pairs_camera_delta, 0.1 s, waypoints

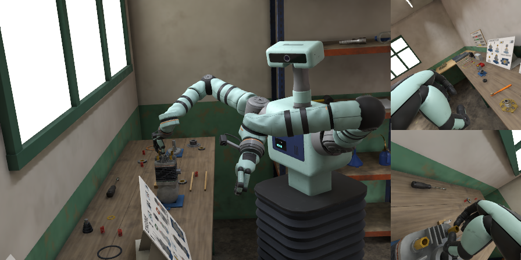R -158 107 2026, 7 95 29, -52 -22 83, 5, tips 15 27 91, 15 52 92, 6 36 63. L 101 161 1110, -25 97 -1, 2 1 100, 13, tips 14 -21 91, 14 -57 91, 6 -36 62. Base. Camera 886, -7 -96 -28

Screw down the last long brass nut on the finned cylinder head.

R: position x=+1 y=+0 z=+2 rotation rx=-1.6 ry=-13.9 rz=-3.9 grip=-3 thumb thumb_x=+0 thumb_y=+3 thumb_z=+0 index index_x=+0 index_y=-1 index_z=-1 middle middle_x=+0 middle_y=+0 middle_z=+0 | L: position x=-1 y=+0 z=+1 grip=+1 thumb thumb_x=+1 thumb_y=+1 thumb_z=+0 index index_x=+0 index_y=+0 index_z=+0 middle middle_x=+0 middle_y=+0 middle_z=+0 | base forward=+0 left=+0 turn_left=+0.0
